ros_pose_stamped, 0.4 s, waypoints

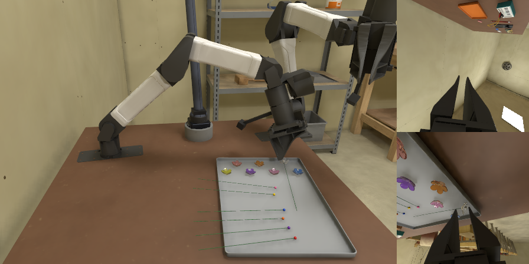R 242 188 34, 35 27 -90, -81 57 -14, 25. L 426 238 303, 71 -70 -6, 71 71 3, 15. Camera 881 -198 449, -88 20 -43, 22 98 0
right_pose: {position: {x: 0.2422, y: 0.1880, z: 0.0338}, orientation: {x: -0.462, y: 0.857, z: 0.036, w: 0.223}}
right_gripper: {position: 0.0248}
left_pose: {position: {x: 0.4264, y: 0.2381, z: 0.3026}, orientation: {x: 0.286, y: 0.669, z: -0.253, w: 0.638}}
left_gripper: {position: 0.0151}

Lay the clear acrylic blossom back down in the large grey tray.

right_pose: {position: {x: 0.2293, y: 0.1800, z: 0.0602}, orientation: {x: -0.465, y: 0.858, z: 0.031, w: 0.215}}
left_pose: {position: {x: 0.4263, y: 0.2379, z: 0.3023}, orientation: {x: 0.286, y: 0.669, z: -0.253, w: 0.638}}
